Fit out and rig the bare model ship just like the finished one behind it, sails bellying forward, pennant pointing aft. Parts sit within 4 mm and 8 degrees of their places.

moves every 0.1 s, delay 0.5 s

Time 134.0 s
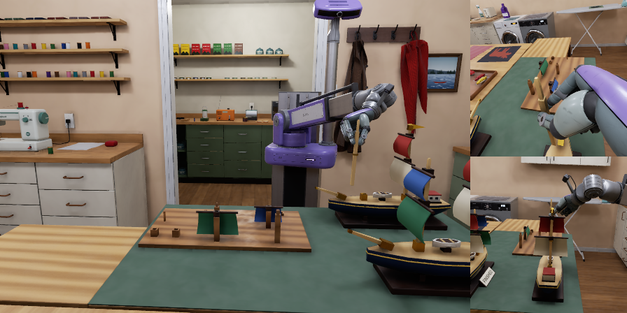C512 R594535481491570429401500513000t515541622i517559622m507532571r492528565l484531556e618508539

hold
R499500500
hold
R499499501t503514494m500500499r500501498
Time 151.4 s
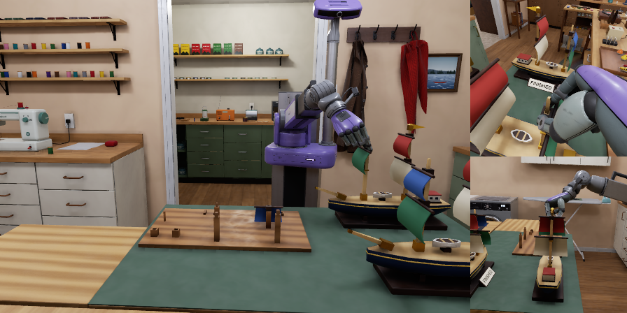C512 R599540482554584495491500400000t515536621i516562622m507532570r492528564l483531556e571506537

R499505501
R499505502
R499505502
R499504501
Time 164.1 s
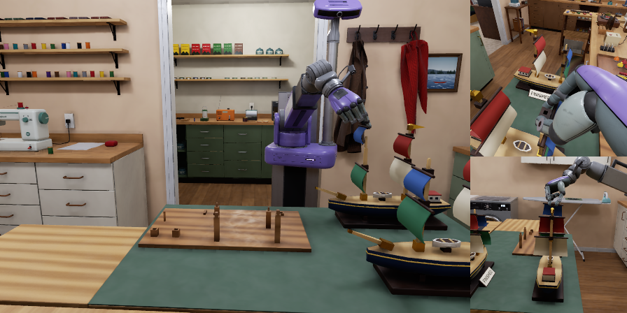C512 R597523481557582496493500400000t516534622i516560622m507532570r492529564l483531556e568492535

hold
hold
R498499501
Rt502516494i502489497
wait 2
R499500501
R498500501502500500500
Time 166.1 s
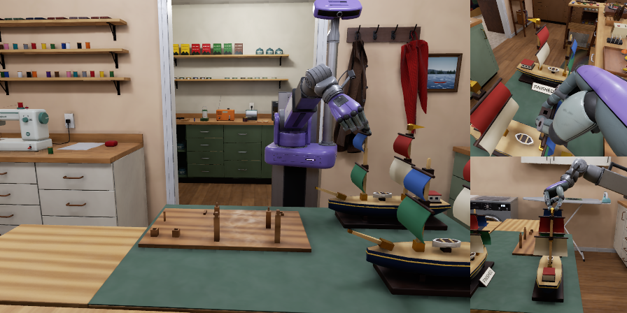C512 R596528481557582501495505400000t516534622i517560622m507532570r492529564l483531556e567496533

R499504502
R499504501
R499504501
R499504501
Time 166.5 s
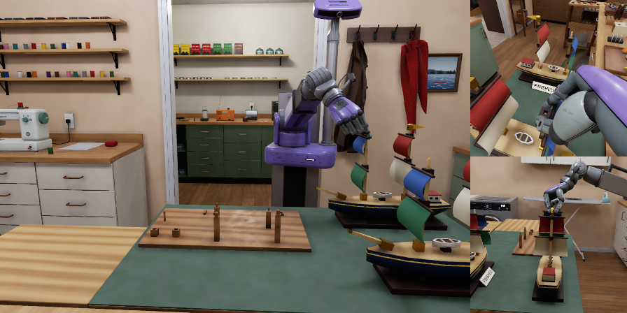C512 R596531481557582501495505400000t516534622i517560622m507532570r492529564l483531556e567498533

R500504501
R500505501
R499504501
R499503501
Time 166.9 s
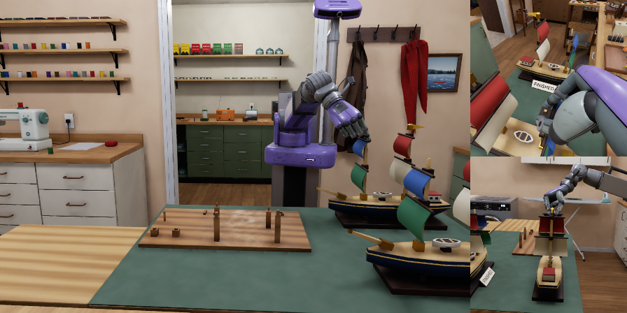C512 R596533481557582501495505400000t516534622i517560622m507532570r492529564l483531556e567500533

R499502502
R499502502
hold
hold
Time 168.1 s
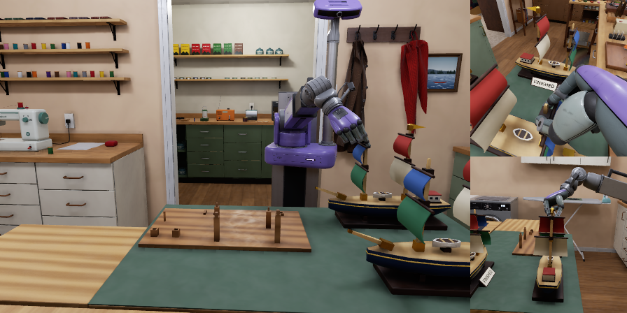C512 R597537481557582501494505400000t517533622i517561622m507532570r492529564l483531556e567503533

Rm500502509l500500509
Rt499496500m500502509r499501509l500500507
R499499501m499503509l500501509
Ri499500500m499502507r499501504l500501506
Rm499501506r500501503l500501505
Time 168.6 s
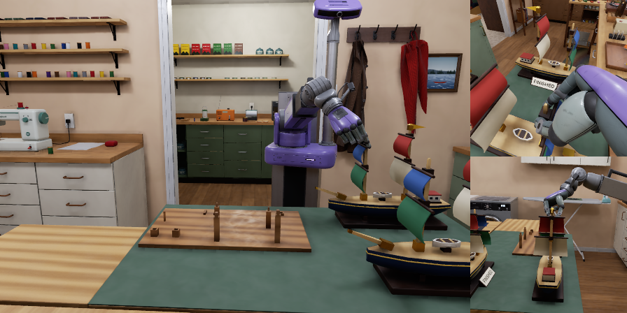C512 R597537481557582501494505400004t516529622i517565623m507533571r493529565l483531556e567503533

R497496501m500501504r500501503l500502504
R494492501l500501502
R491488503r499501502l500501502
R489485507m500500501l500500502
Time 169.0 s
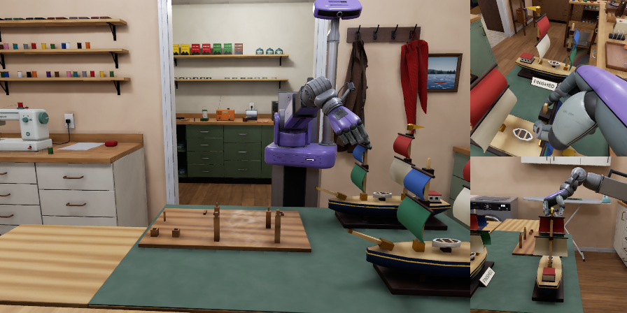C512 R597537481557582501494505400012t515525622i516570623m506536582r492530574l483531566e567503533

R489485514
R490486521
R490482530
R491479537
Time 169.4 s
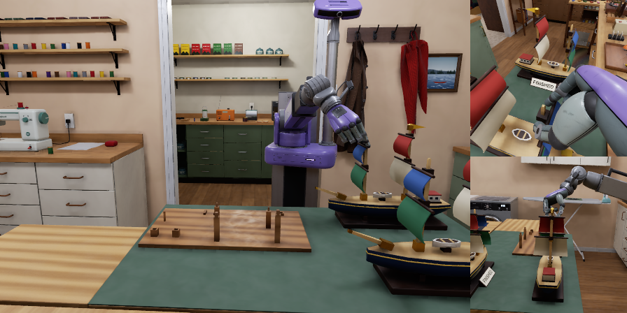C512 R595534481557582501494505400013t515525622i515569623m506536586r492531578l482532569e566501533

R494476540
R498477539
R501479534
R503484527
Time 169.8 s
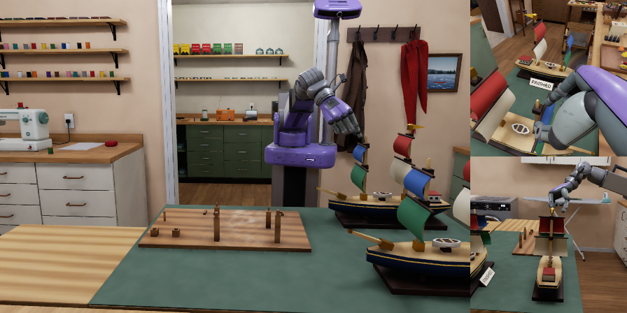C512 R591528490557582501494505400013t515525622i515569623m506536587r491532579l482532570e562496541

R503489519501499499500
R502493511
R500496505
hold
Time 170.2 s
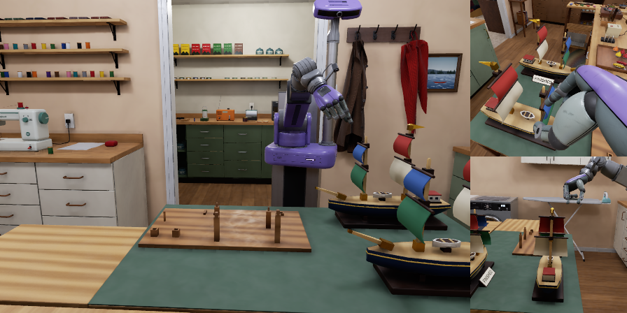C512 R590518505557582500494505400012t515525622i515569623m506536587r491532579l482532570e562489556

hold
hold
hold
hold
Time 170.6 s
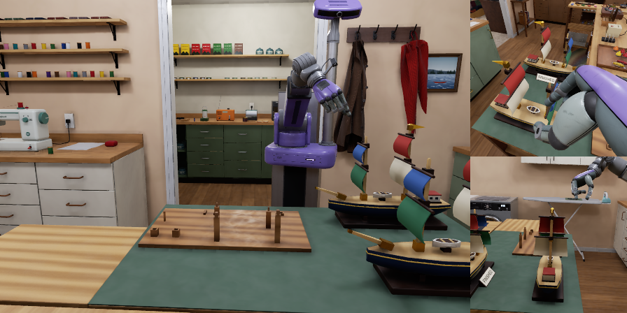C512 R591515511558582501495506400012t515525622i515569623m506536587r491532579l482532570e563486560

hold
hold
hold
hold
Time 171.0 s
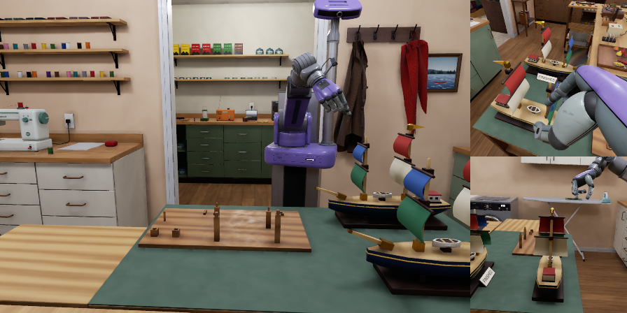C512 R591515511558582502495506400012t515525622i515569623m506536587r491532579l482532570e563486560

hold
hold
hold
hold
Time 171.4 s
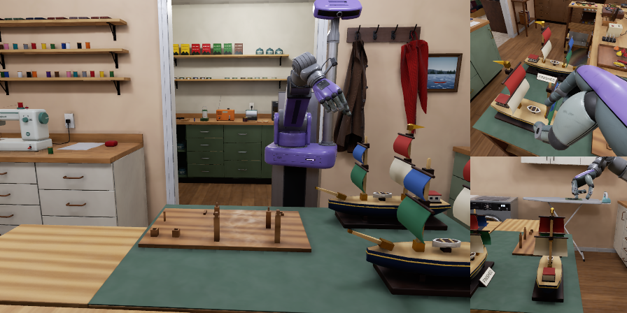C512 R591515511558582502495506400012t515525622i515569623m506536587r491532579l482532570e563486560

done
